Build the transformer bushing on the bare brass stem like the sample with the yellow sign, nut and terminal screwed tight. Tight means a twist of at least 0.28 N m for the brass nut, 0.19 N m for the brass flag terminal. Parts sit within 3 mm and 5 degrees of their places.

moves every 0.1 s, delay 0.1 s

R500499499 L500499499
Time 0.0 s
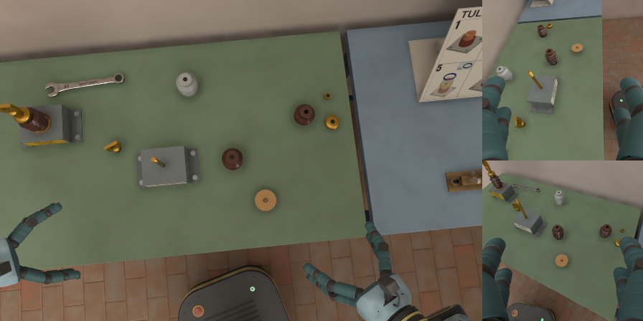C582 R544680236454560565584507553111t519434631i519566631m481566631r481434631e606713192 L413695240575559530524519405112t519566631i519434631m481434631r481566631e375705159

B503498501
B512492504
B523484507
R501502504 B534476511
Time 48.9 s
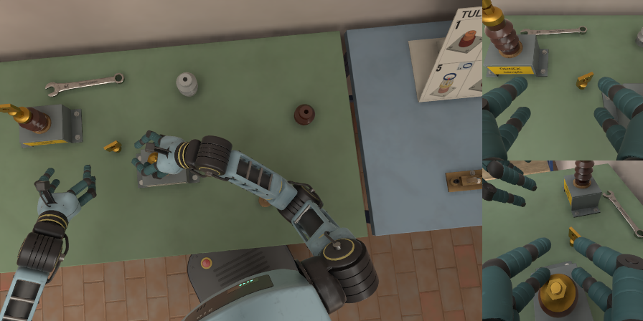C582 R439737287421561510513500599022t519481631i519519631m481518631r481480631e535754258 L396739275494567574600500508070t519543631i519457631m481456631r481544631e379712162

R526498479500500495500m500501500
R535498493499500495500
R533500506499500494500
R516500517498500494500m500489497e508489522
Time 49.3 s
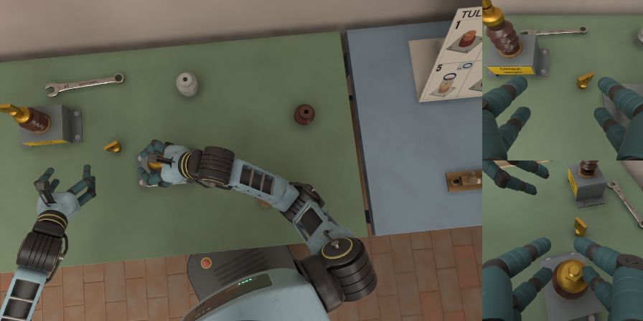C582 R448736283425565510513500599022t519481631i519519631m481524632r481481631e539755259 L397738275494567574600500508070t519543631i519457631m481456631r481544631e379712162

R495500523499500494500
R475500518499500495500m500498500
R466500507
R470499493
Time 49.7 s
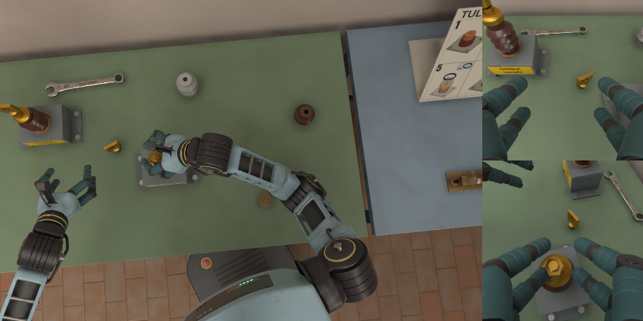C582 R445736288429570509512500599022t519481631i519519631m481518631r481475632e538751265 L397738275494567574600500508070t519543631i519457631m481456631r481544631e379712162

R483500482m500501500r500507498e487500494
R507499477e503508490
R526499479r500501500e521509496
R536499493e533504505
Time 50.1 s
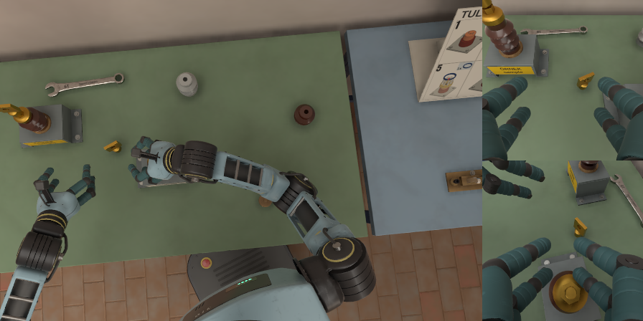C582 R440737284429570509513500599022t519481631i519519631m481520631r481481631e533750264 L397739275494567574600500508070t519543631i519457631m481456631r481544631e379712162

R534500506m500495499e532500509
R518499517m500489498e516496510
R496500522
R475500517m500498500
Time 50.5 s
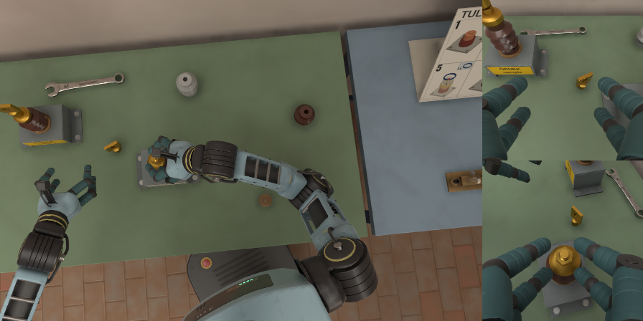C582 R448736287429569509513500599022t519481631i519519631m481519631r481481631e542750267 L397738275494567574600500508070t519543631i519457631m481456631r481544631e379712161

R465500507
R470499493m500501500r500503499
R483500482r500507498e487501494
R507499477r500503499e503508490
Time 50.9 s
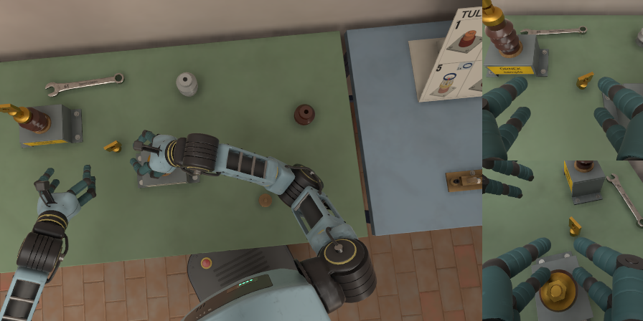C582 R439737287429570509513500599022t519481631i519519631m481519631r481480631e535748268 L397739275494567574600500508070t519543631i519457631m481456631r481544631e379712162

R527499480r500501500
R536499494
R534500506m500495499
R518500517m500489497
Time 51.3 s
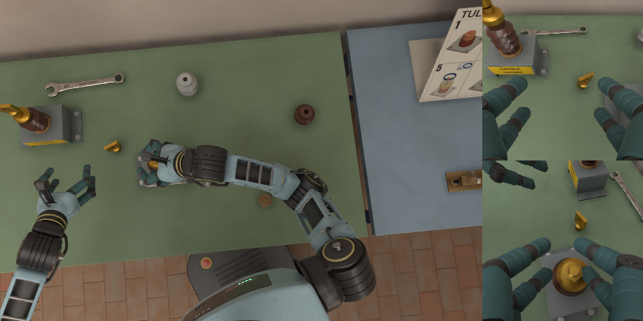C582 R447737283429569509513500599022t519481631i519519631m481524632r481481631e542750266 L397738275494567574600500508070t519543631i519457631m481456631r481544631e379712162

R497500522m500494498e495495506
R476500518m500498499
R465500507
R469499493m500501501
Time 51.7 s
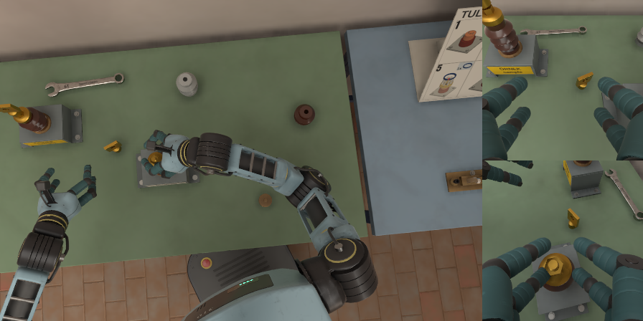C582 R445737288429570508512500599022t519481631i519519631m481518630r481475632e540749268 L397738275494567574600500508070t519543631i519457631m481456631r481544631e379712162

R482500482r500507499
R507499477e504508491
R527499479r500501500e517511490
R536499493e525510494
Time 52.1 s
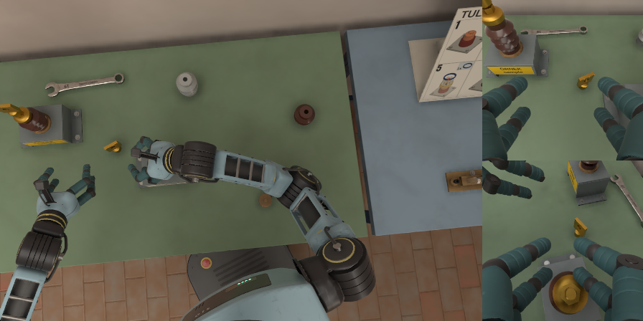C582 R440737284429570509513500599022t519481631i519519631m481520632r481481631e535748268 L397739275494567574600500508070t519543631i519457631m481456631r481544631e379712162

R534500506e524506499
R517500517m500489497e512499504
R497500523e496494508
R476500517m500498499e481491508
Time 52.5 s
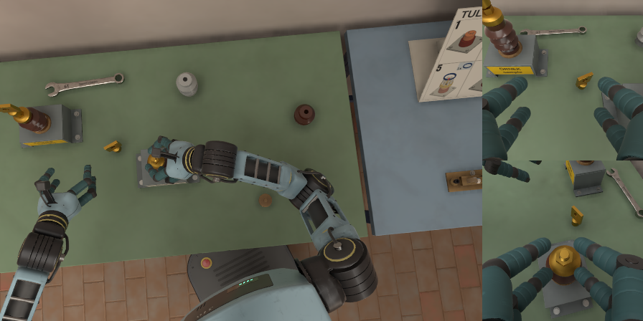C582 R448737287429570509513500599022t519481631i519519631m481519631r481481631e542750267 L397738275494567574600500508070t519543631i519457631m481456631r481544631e379712161

R466500507e473491505
R469499493
R482500482r500507498
R507499477r500504499
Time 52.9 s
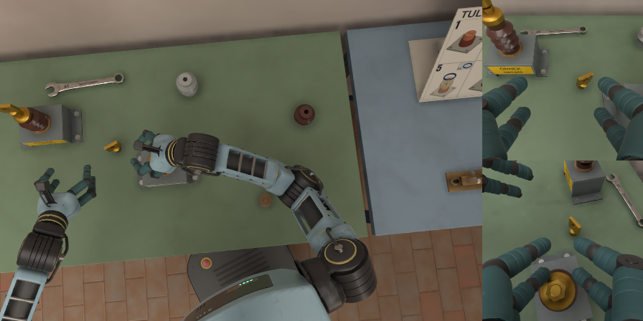C582 R439737288429570509512500599022t519481631i519519631m481518631r481479632e536748268 L397739275494567574600500508070t519543631i519457631m481456631r481544631e379712162

R527499479r500501499
R536499493e526509495
R534500506e524506497
R518499516m500490498e511500502
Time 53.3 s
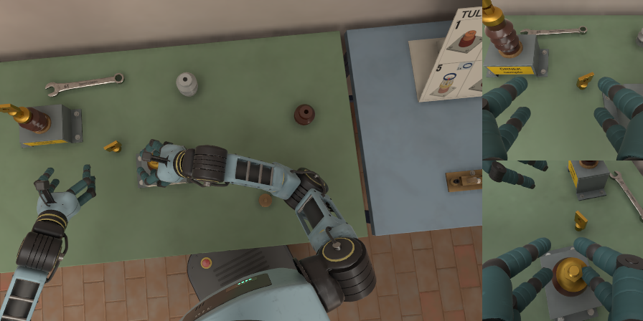C582 R447737283429569509513500599022t519481631i519519631m481523632r481481631e542751266 L397738275494567574600500508070t519543631i519457631m481456631r481544631e379712162

R497500522m500494499e496494507
R476500518m500498500r500500501e481491508
R466500507e473491506
R470499493m500501500e477495500
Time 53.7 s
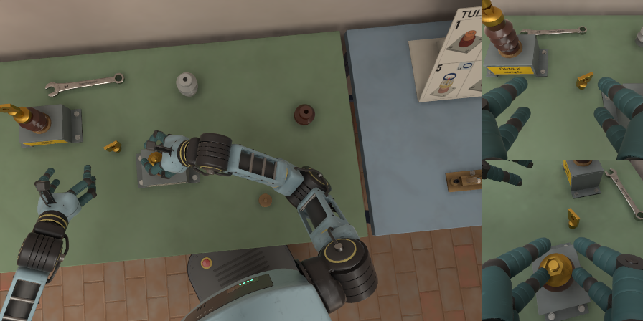C582 R443737288429570509512500599022t519481631i519519631m481518631r481475632e538748268 L397738275494567574600500508070t519543631i519457631m481456631r481544631e379712162

R482500482r500507499e487501495
R506499477e504507492
R527499479r500501499
R536499493
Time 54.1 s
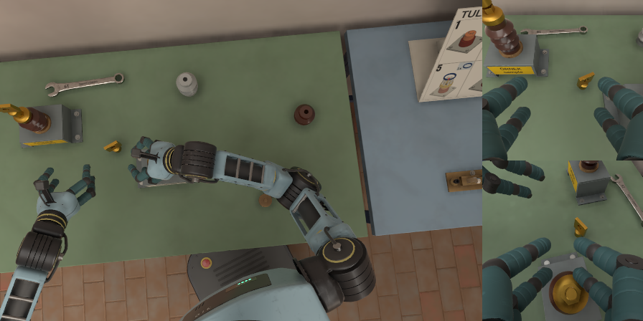C582 R441737283429570510513500599022t519481631i519519631m481523632r481481631e537749266 L397739275494567574600500508070t519543631i519457631m481456631r481544631e379712162

R534500506
R517500517m500489498
R497500523e495495507
R476500518m500498499e479492507
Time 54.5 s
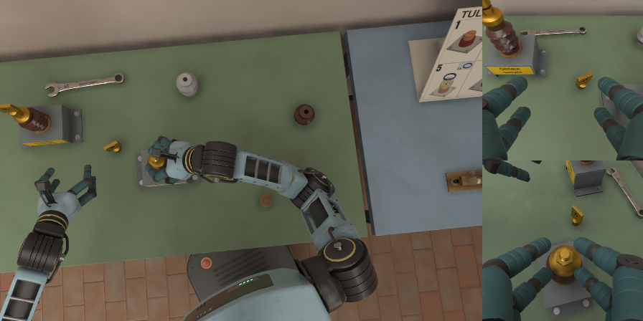C582 R449737286429569509513500599022t519481631i519519631m481520631r481481631e543750267 L397738275494567574600500508070t519543631i519457631m481456631r481544631e379712161

R466500507e472492504
R469499492m500501500
R482500482r500507499
R507499477
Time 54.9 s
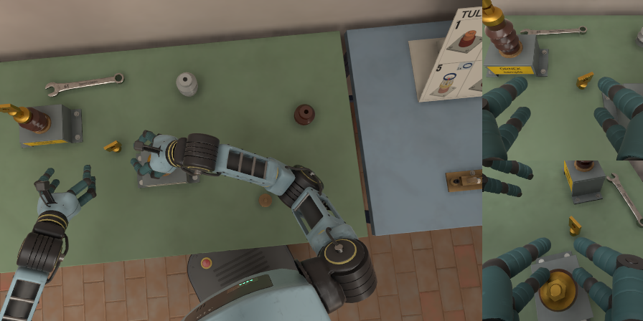C582 R438737287429570509513500599022t519481631i519519631m481519631r481480631e535748268 L397739275494567574600500508070t519543631i519457631m481456631r481544631e379713162

R527499480
R536499493e526509494
R535500504e525507496
R525499507m500490498r500500501
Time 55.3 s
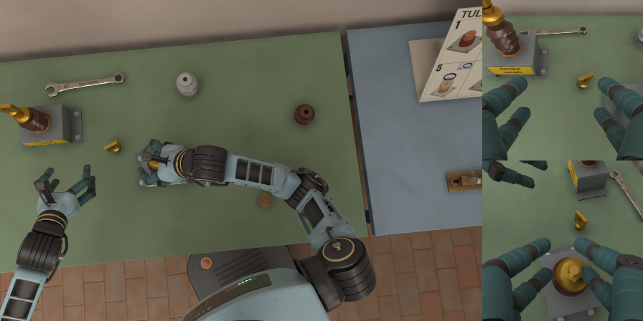C582 R447737283429569509513500599022t519481631i519519631m481524632r481481631e542751266 L397738275494567574600500508070t519543631i519457631m481456631r481544631e379712162

hold
R505500503m500498500
hold
Rr500500499
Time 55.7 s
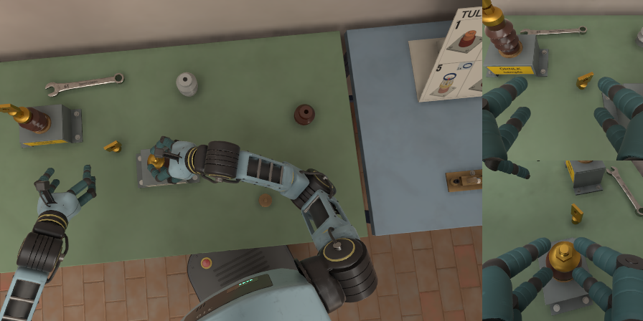C582 R450737285429570509513500599022t519481631i519519631m481519631r481481632e544751266 L397739275494567574600500508070t519543631i519457631m481456631r481544631e379712162

hold
R497500504
R489500513
R478500516
R468499511
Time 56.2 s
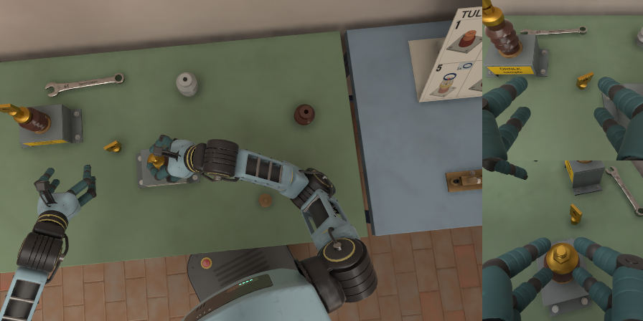C582 R448737287429570509513500599022t519481631i519519631m481519631r481481631e542749268 L397738275494567574600500508070t519543631i519457631m481456631r481544631e379712162

R468499498e474494501
R474500487r500506500e479499495
R494500479r500506500
R517499477r500502500
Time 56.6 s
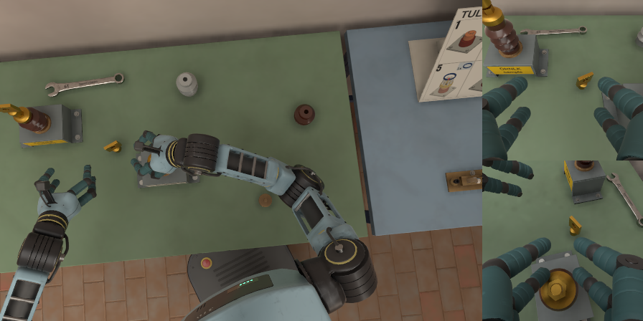C582 R438737287429570509513500599022t519481631i519519631m481519631r481480631e535748268 L397739275494567574600500508070t519543631i519457631m481456631r481544631e379712162

R533499486
R537499500
R528500512e519503500
R508499521m500490497e503497504
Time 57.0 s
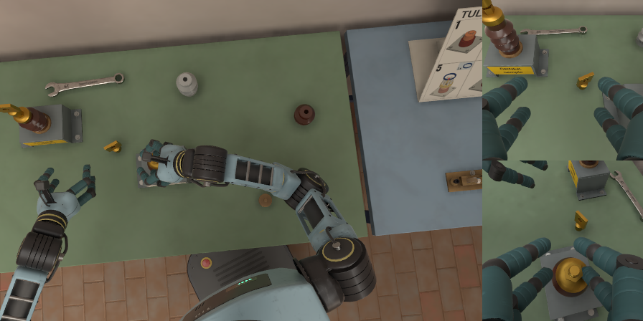C582 R446737283429569509513500599022t519481631i519519631m481526633r481481631e541750266 L397739275494567574600500508070t519543631i519457631m481456631r481544631e379712162

R485500521m500496499e486493507
R468500513m500499500e475491507
R467500499m500501500e474493503
R474501487
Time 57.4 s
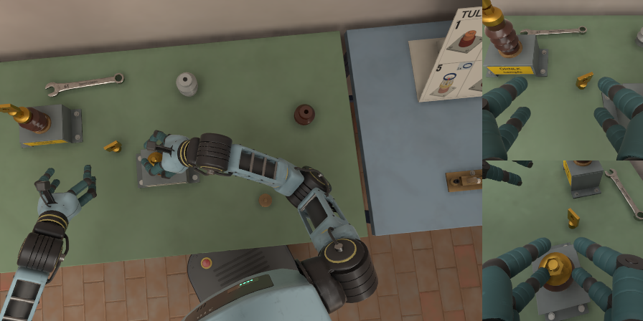C582 R443737288429570509512500599022t519481631i519519631m481518631r481475632e537748268 L397738275494567574600500508070t519543631i519457631m481456631r481544631e379712162

R494500479r500506499
R518499477r500502499
R533498486
R537499500e526508496
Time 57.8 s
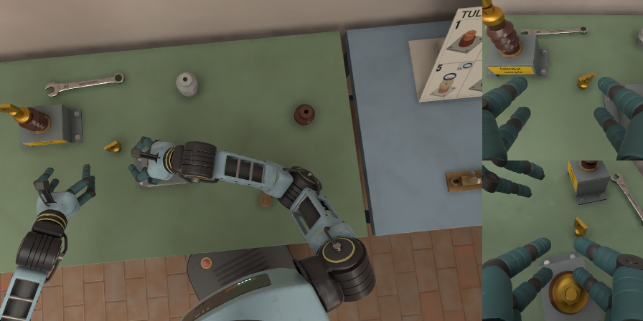C582 R440737284429570509513500599022t519481631i519519631m481519631r481481631e537749267 L397739275494567574600500508070t519543631i519457631m481456631r481544631e379712162

R527500512m500491498
R507500520m500490498
R485500521m500497499
R469500514
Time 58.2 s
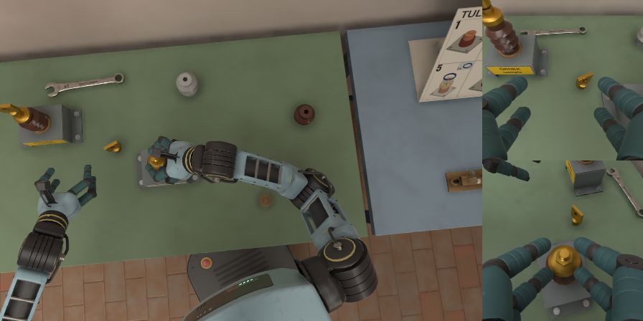C582 R448737287429570509513500599022t519481631i519519631m481518631r481481631e542750268 L397738275494567574600500508070t519543631i519457631m481456631r481544631e379712162

R467500499m500501500e474493501
R473501487r500506500e479499495
R493500479r500506500
R518499476r500502500
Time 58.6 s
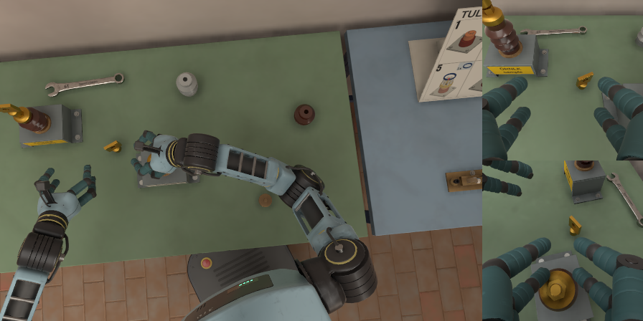C582 R438738287429570509513500599022t519481631i519519631m481519631r481480631e535748267 L397739275494567574600500508070t519543631i519457631m481456631r481544631e379712162

R533498486
R538499500
R527500512m500491498e519503500
R507500521m500490498e503497504
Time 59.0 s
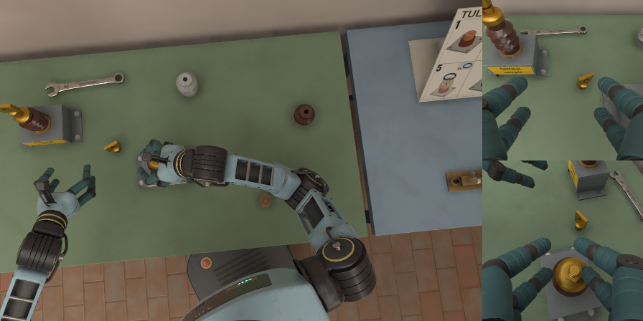C582 R448738283429569509513500599022t519481631i519519631m481524632r481481631e543751267 L397738275494567574600500508070t519543631i519457631m481456631r481544631e379712162

R485500521m500497500e486493506
R469500513e475491507
R467500499e474493503
R474501487e481498498
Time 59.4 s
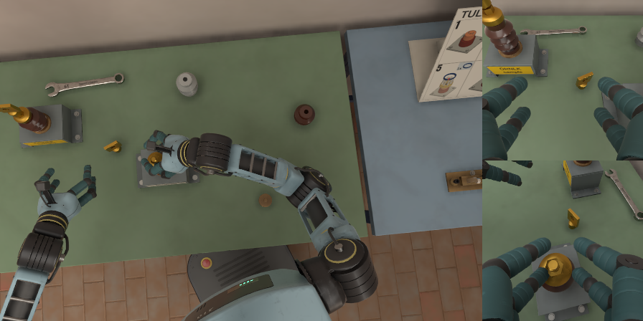C582 R445737288429570508512501599022t519481631i519519631m481519631r481475632e540749268 L397738275494567574600500508070t519543631i519457631m481456631r481544631e379712162

R494500479r500506499e496504494
R518499477r500502500e513509492
R533498486e524510493
R537499500e527507497
